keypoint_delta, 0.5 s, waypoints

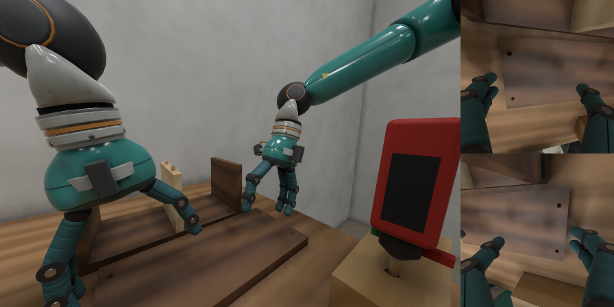R 78 153 303, -26 95 -19, 78 32 54, 100, tips 0 -59 145, 12 58 147, -12 58 147. L -110 154 174, 18 97 14, 80 -22 55, 121, tips 0 70 146, 12 -68 147, -12 -69 147. Base. Camera 215, 0 14 99, 100 0 0

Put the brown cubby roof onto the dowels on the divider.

R494524496496499498504501502t500500499i500501500m500500499 L507528503493502497503498499t500500500i500500500m500501501 B500500500
